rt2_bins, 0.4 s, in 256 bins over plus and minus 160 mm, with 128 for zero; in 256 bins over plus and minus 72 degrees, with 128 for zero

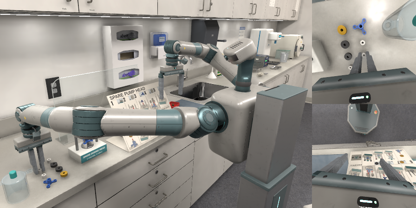R 435 79 235, 0 0 -100, 0 100 0, 128. L 486 780 18, 0 0 -100, -20 98 0, 17. Base. Camera -479 891 615, 75 -57 -34, -61 -79 0

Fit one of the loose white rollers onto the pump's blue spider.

0 128 128 128 128 128 128 0 130 116 185 128 128 128 241 128 128 128
